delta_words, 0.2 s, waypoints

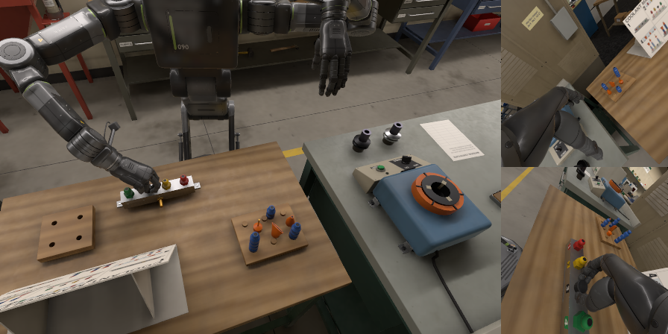R -289 739 493, 0 100 1, 99 0 -12, 22, tips 15 27 125, 24 65 125, 7 65 126, -10 43 56, -22 42 51. L 210 417 648, 0 100 0, -7 0 100, 96, tips 15 12 123, 21 -106 124, 4 -106 125, -13 -107 122, -28 -104 102. Base. Camera 1640, 4 78 62, 100 -6 0

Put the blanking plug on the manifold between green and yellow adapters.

R right 0 ccw 3 open 3t500499500i500501500m500502500r500500500l500500500 L right 0 B500500500
